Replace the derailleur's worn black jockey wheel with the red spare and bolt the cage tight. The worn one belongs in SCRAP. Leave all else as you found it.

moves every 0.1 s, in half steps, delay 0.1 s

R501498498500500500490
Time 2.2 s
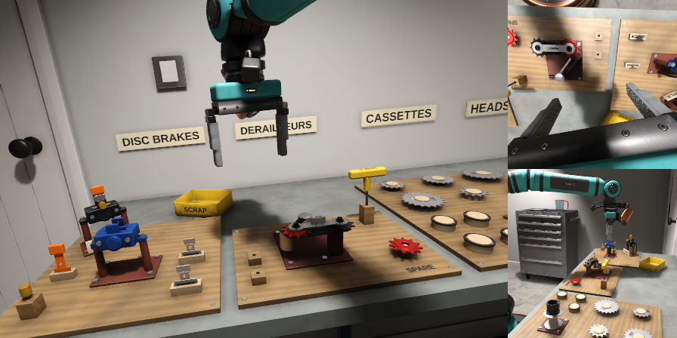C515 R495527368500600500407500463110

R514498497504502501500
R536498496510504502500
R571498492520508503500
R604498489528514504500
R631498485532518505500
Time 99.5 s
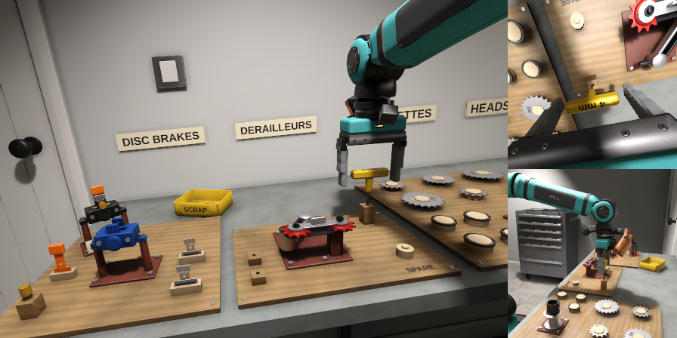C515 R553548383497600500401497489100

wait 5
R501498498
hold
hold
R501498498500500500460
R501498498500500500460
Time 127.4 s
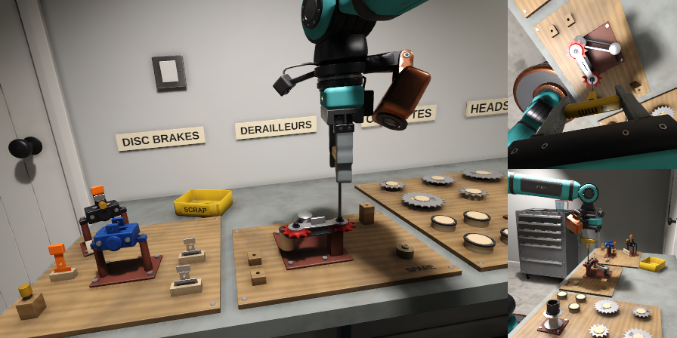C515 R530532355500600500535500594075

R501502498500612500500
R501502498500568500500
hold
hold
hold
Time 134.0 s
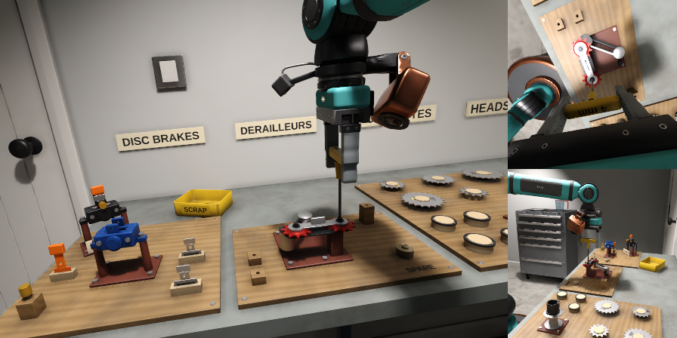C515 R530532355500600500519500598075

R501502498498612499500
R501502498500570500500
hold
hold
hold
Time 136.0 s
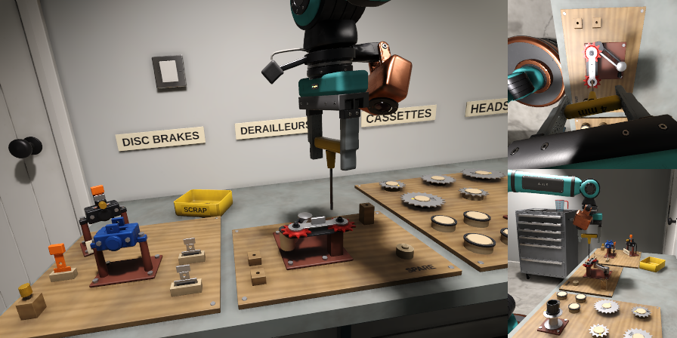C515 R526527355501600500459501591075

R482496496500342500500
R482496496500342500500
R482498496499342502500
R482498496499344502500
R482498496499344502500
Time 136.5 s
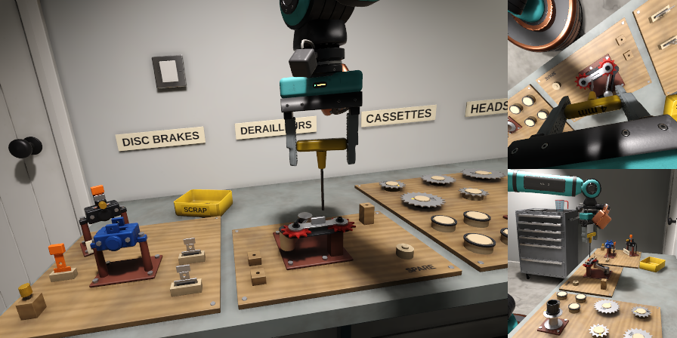C515 R522527354501600500401501511075

R482498496501342503500
R482498496499342502500
R482498496499342502500
R482498496499344502500
R481498495499344502500
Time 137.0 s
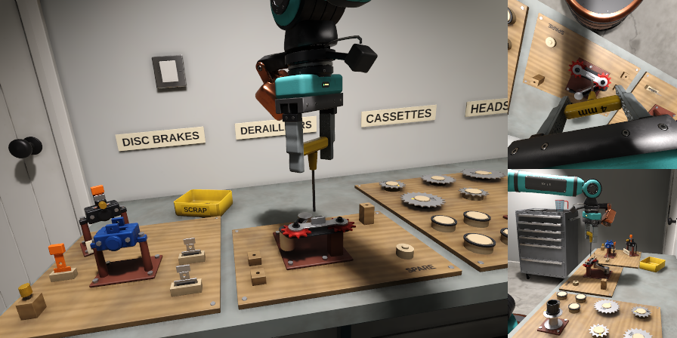C515 R519527354500600500448500415075

R481498495499342502500
R481498495500342500500
R482498496500342500500
R482500496500344500500
R482504496499346502500
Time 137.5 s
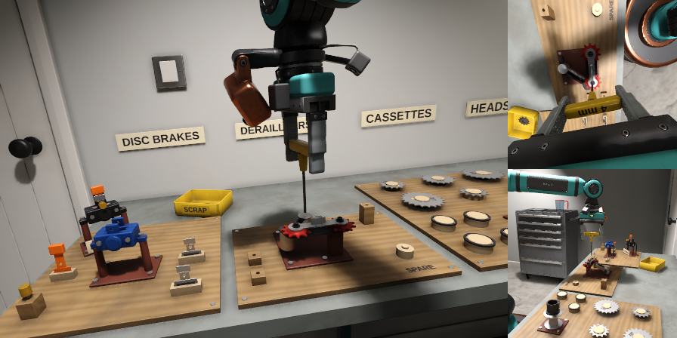C515 R515527353500600500537500407075

R482510496499350502500
R486512497499372502500
R490514498500400500500
R494508498500436500500
hold
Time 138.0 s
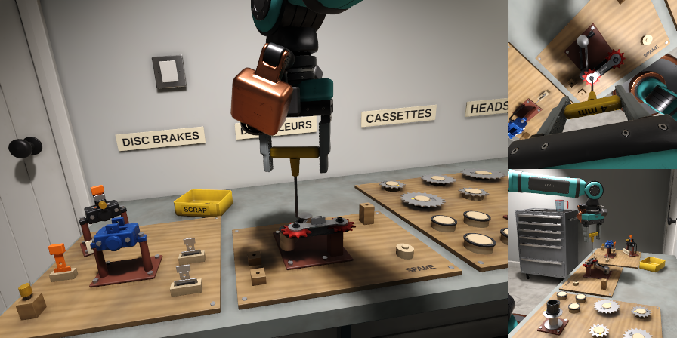C515 R512529353500600499596500473075

hold
R501498498
hold
hold
R501504498
R501510498
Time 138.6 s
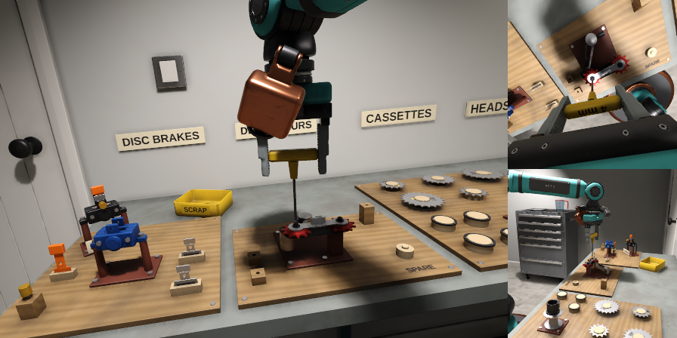C515 R512530353500600499599500487075

R501514498
R501512498500506500500
R501508498500544500500
R501504498500588500500
R501502498500626500500
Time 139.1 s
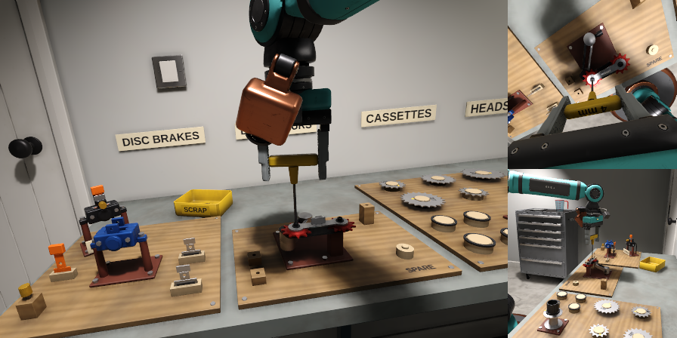C515 R512532353500600499596500471075

R501502498500644500500
R501502498500652500500
R501502498500654500500
R501502498500656500500
R501502496500656500500
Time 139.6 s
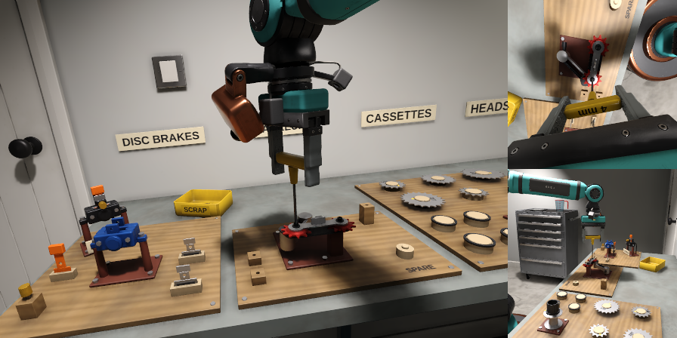C515 R512532353500600499541500409075

R501502496502656501500
R501502496502656501500
R501502498500656500500
R501502498500656500500
R501502498500656500500
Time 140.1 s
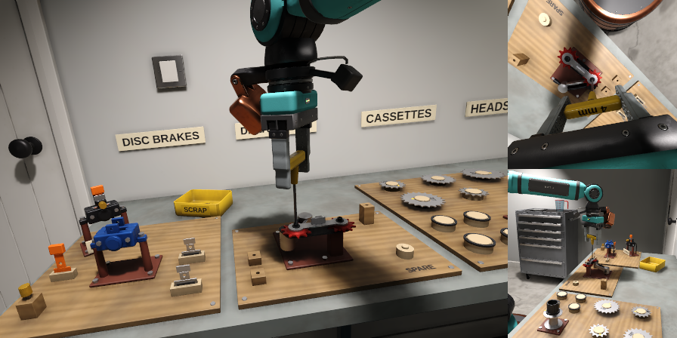C515 R512532353500600500436500423075

R501502498500656500500
R501502498500656500500
R501502498500656500500
R499502497500656500500
R501502498500656500500
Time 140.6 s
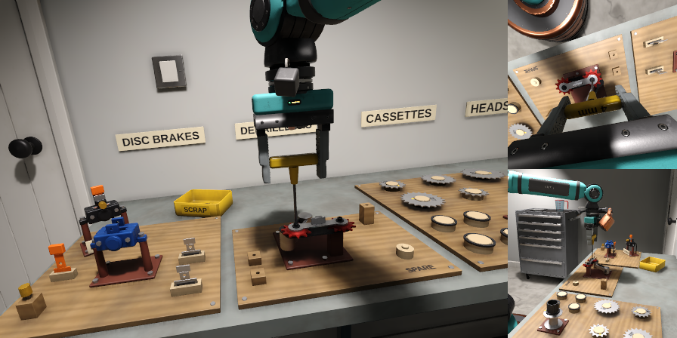C515 R512532353500600500400500504075

R500502500500656500500
R500502500500656500500
R500502500500656500500
R500502500500656500500
R501502498500658500500
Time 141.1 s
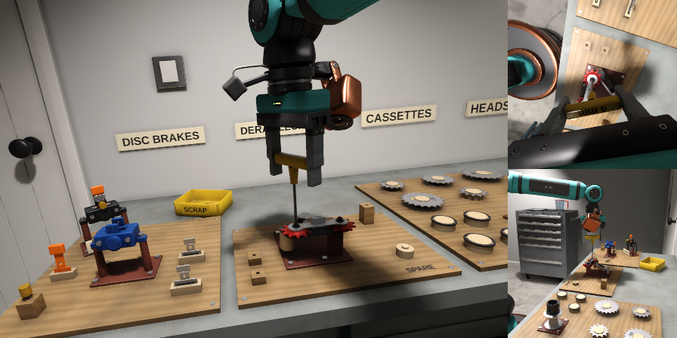C515 R512532353500600500451500587075

R501502498500658500500
R501502498500658500500
R501502498500652500500
R501502498500614500500
R501502498500572500500
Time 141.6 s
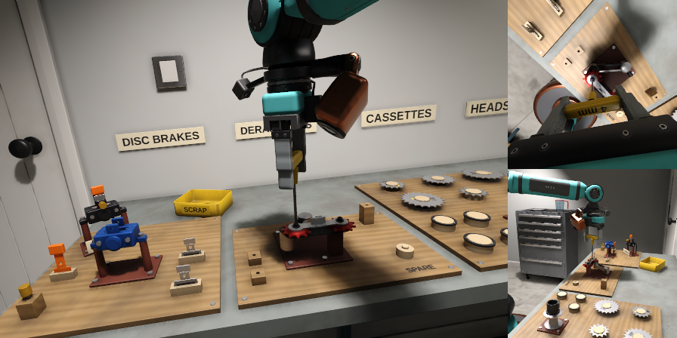C515 R511532353501600500545500589075

hold
hold
hold
hold
R501498498500498500500
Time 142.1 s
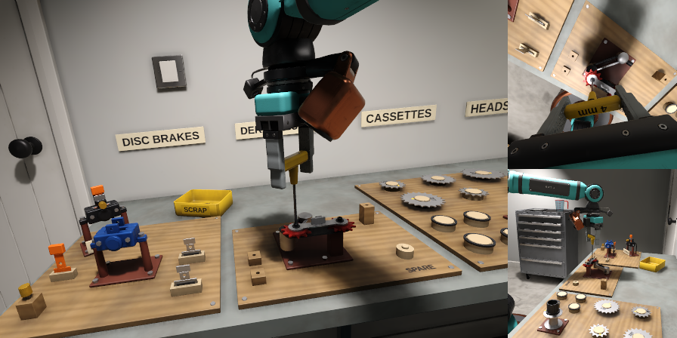C515 R511532353501600500562500579075

R501494498500492500500
R501488498500492500500
R504480501500490500500
R514470509500476500500
R529462519500454500500
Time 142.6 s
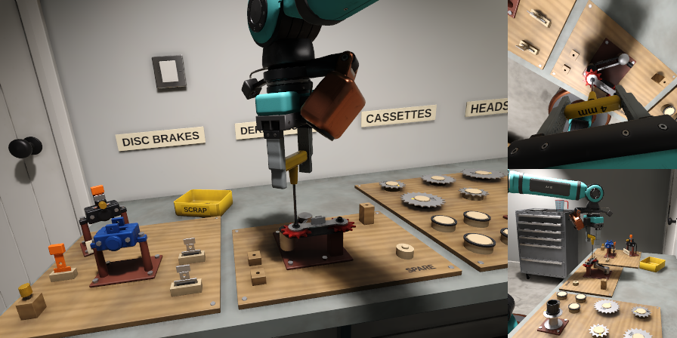C515 R511531353501600499558500582075

R550468533500422500500
R567480545500398500500
R577488553500380500500
R580494556500372500500
R582498557502370501500
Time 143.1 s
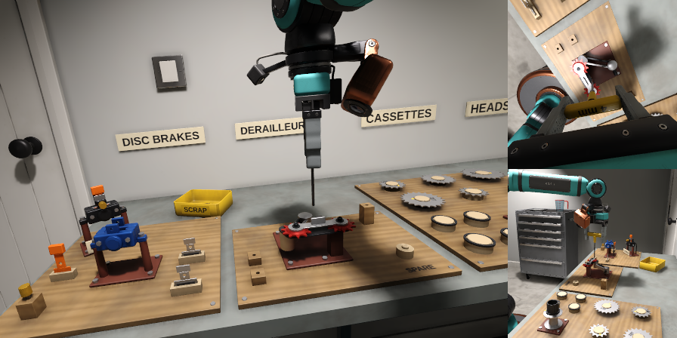C515 R523526361500600499497501600075

R581500559502368501500
R583502560502368501500
R583502560503368499500
R583502558503368499500
R583502558503366499500
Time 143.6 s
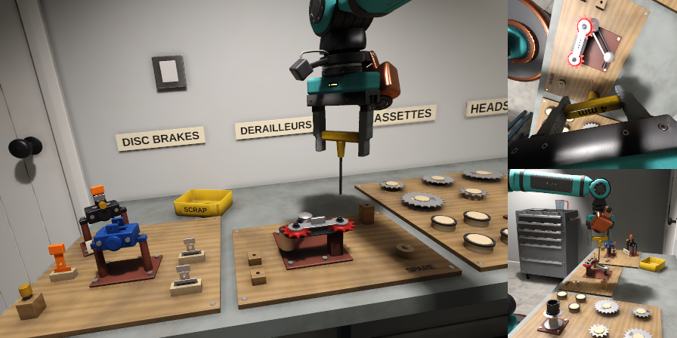C515 R537527372500600500428500569075

R583508558503366499500
R573524552501384498500
R558540540501408498500
R538550524501438498500
R522552514500462500500
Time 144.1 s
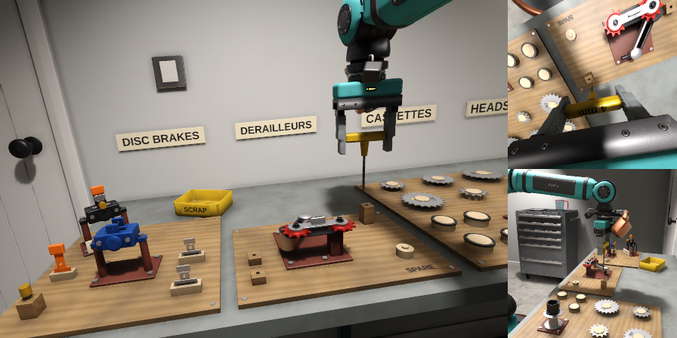C515 R551532382500600500400500496075

R511540504
hold
hold
hold
hold
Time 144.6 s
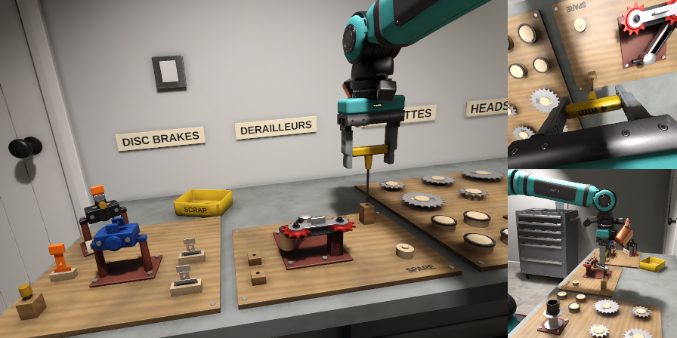C515 R553537383500600500401500488075

R498502499
R498506499
R498510499
R501510498
R501512498
R501512498
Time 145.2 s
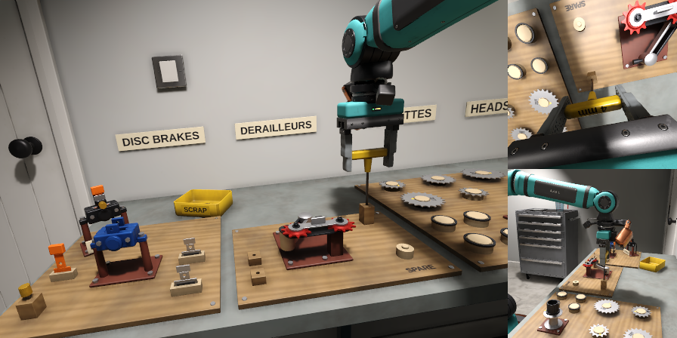C515 R553539383500600500401500488075

hold
hold
hold
hold
R501514498
R501532498
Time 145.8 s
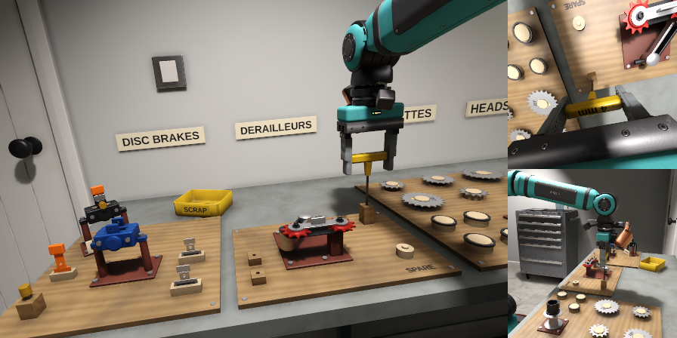C515 R553541383500600500401500488075

R501546498
R499548497
R499534497
hold
hold
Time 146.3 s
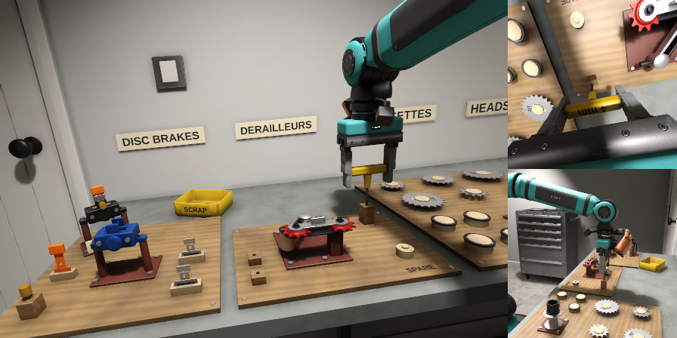C515 R553548383500600500401500488075

R501500498
hold
hold
R501498498502498501519
hold
hold
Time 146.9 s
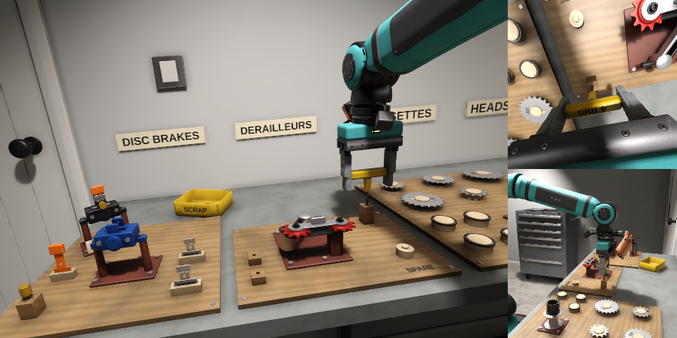C515 R553549383500600500401500488094

R499498497500500500500
R502492490
R503480474
R504464455503500499500
R503448437506500500500
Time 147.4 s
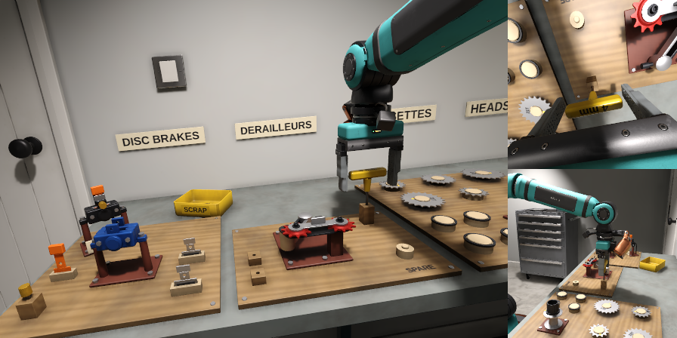C515 R553549382500600500401500487094

R495436426515500501500
R486424421526500503500
R477414417537500505500
R470408417545500506500
R472416424542500507500
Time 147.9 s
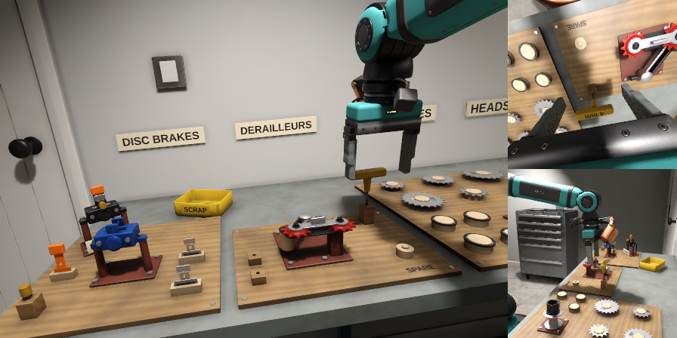C515 R551537369499599511401500487094

R476430438537502505500
R483450458526502505500
R490472475
hold
hold
